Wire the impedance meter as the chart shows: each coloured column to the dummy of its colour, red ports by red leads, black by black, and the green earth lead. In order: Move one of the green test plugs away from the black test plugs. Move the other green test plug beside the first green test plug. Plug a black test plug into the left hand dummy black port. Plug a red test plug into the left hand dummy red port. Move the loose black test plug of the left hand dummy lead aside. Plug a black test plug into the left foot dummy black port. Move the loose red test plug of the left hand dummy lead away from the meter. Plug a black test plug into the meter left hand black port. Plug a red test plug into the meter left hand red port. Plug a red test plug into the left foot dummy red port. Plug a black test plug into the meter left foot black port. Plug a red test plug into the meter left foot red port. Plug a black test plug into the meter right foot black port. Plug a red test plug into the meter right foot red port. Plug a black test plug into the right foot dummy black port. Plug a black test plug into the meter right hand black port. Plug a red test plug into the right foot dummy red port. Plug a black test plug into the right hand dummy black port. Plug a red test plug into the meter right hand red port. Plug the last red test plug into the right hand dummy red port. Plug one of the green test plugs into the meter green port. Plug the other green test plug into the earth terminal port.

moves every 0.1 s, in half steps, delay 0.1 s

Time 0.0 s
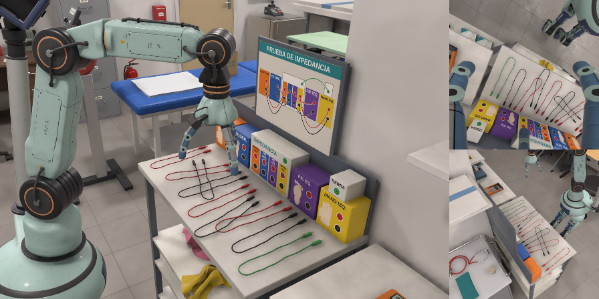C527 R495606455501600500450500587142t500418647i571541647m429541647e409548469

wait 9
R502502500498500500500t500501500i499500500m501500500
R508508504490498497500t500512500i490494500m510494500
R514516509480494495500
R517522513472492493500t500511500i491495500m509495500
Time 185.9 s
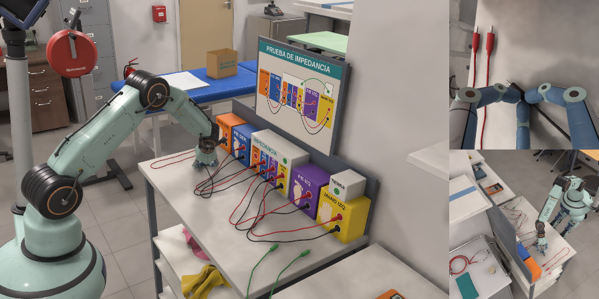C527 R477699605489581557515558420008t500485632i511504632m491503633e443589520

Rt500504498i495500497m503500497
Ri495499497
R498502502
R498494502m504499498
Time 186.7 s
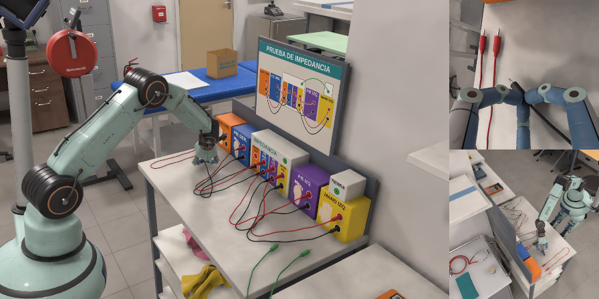C527 R477693605489581558515559420005t500489631i510504632m491504632e441585519

hold
Rm506499496
hold
R501496510504516498500
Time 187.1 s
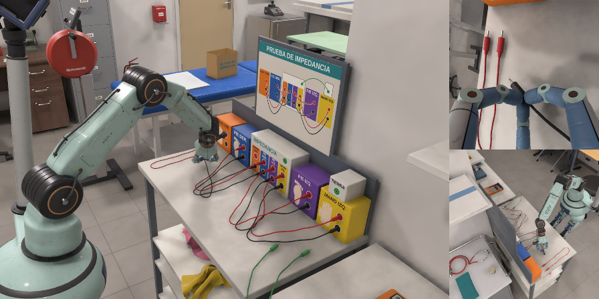C527 R477693605489581557515559420005t500489631i509504632m491504632e441585519

R503488526508536496500t500500501
R504484534508552496500t500502500m506498497
R508486536508562494500
R508490530506558494500i494498496
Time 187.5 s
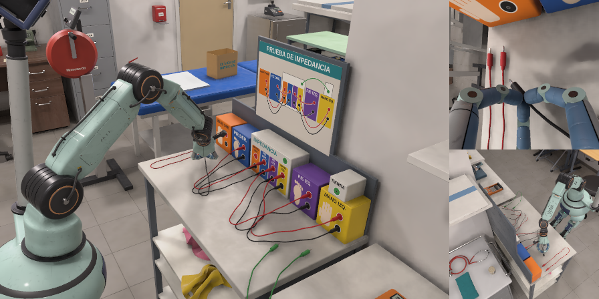C527 R479690611508578562493563422004t500489631i510504632m491504632e435582520

R507494524504548496500t500502499i493498496
R507494522504540498500t500502499
R505498522504542500500
R507496528508550494500m506497496
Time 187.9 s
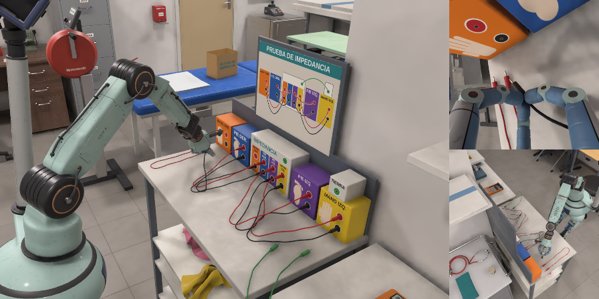C527 R481689616531576557468565431004t500490631i509504633m491504633e430582525

R510494537510554491500
R512494541512556491500
R514504535508554492500
R518508531506540496500
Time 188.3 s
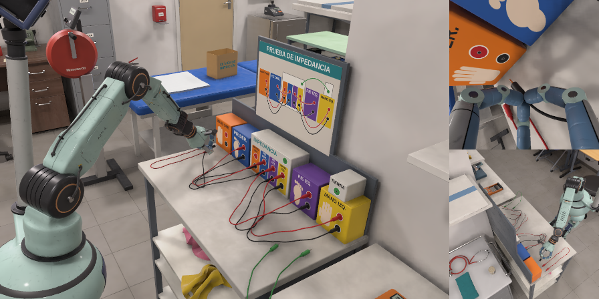C527 R484688622555570546448571453004t500490631i509504633m491504633e425588534

R521512525504526498500
R517510515502512498500t500501500m507498496
hold
hold
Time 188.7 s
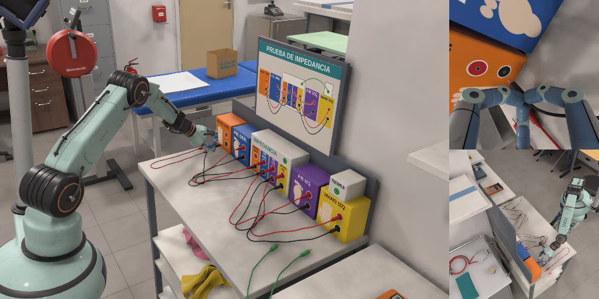C527 R488690626563568537442573464002t500491630i509503633m491503633e424594538

hold
R506496502498502502500t500501500i493498496
R512494505496504504500
R514496505496504504500
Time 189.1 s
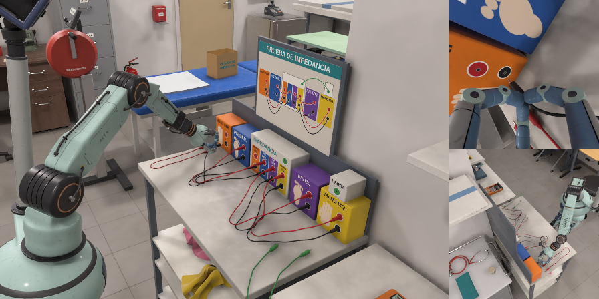C527 R489690626563569536441572464002t500492630i509503633m491503633e425595538

R512498505496502504500
R510502506
R507504510
R508502508
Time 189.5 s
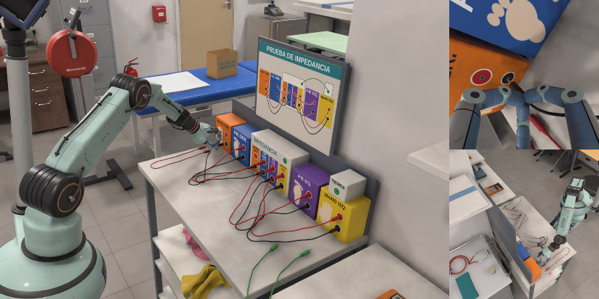C527 R491690628561572533439570463002t500492630i509503633m491503633e426598539

R508498504
hold
hold
Rt500501500
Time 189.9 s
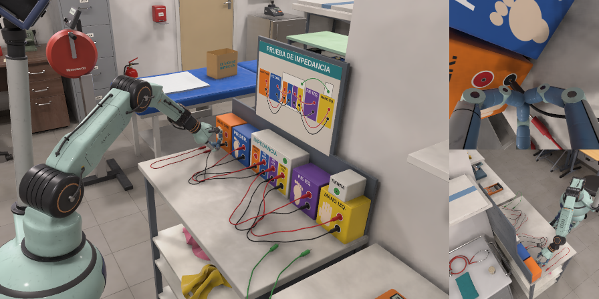C527 R492690628561572533439570463002t500492630i509503633m491503633e426598539

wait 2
R508500504
R514500507
R518500509
R520500509i492497495
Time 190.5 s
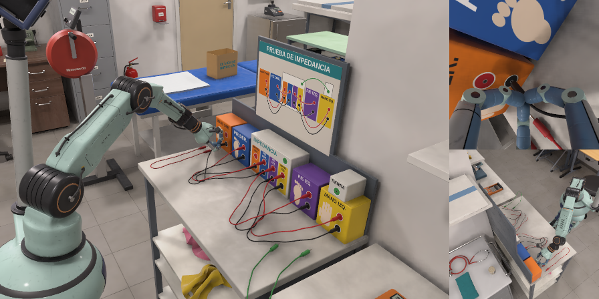C527 R493690629561572533439570463002t500493630i509504633m492504633e426600540

R519500511
R516502509
R510500504
R506500502
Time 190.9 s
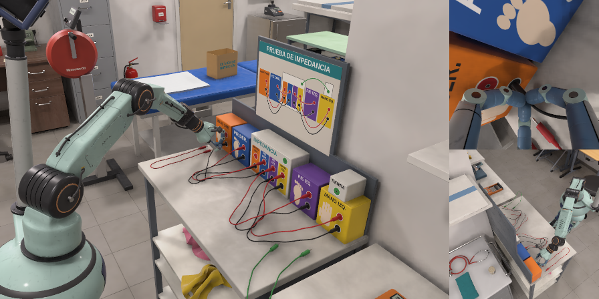C527 R494690630561572533439570463003t500493630i509506633m491506633e427601540

R502500500
R498500498
R498500498
hold
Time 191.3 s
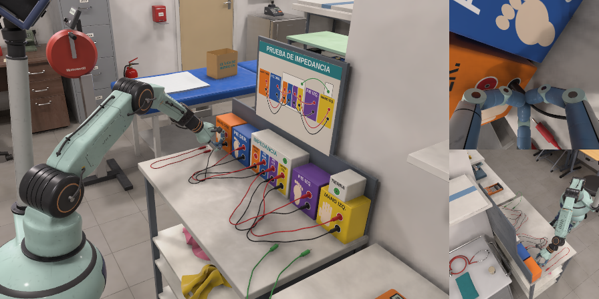C527 R494690630561572533439570463002t500493630i509504633m491504633e427600540

hold
Ri494498496
Rt500497501i498500497m502500497
Rt500493502i503503499m497503499
Rt500492502i505504499m495504499
Rt500492502i505505500m495504500
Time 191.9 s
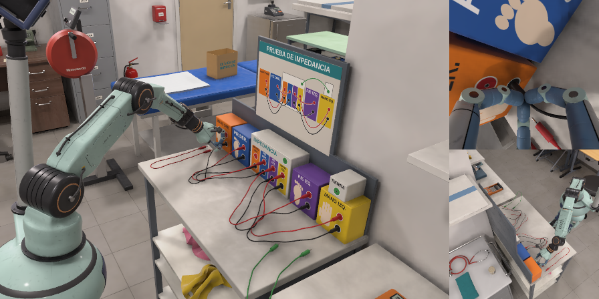C527 R494690630561571533439570463009t500487632i511506632m489506632e427600540

Rt500497501i503503501
hold
hold
R490494494
R475484487
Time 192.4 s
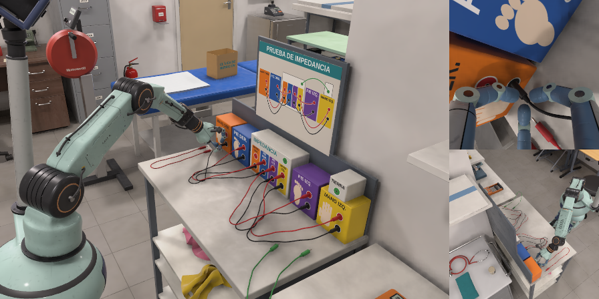C527 R494690630561572533439570463016t500484633i514508633m486508632e426599539

R463476480
R461474478
R469480482
hold
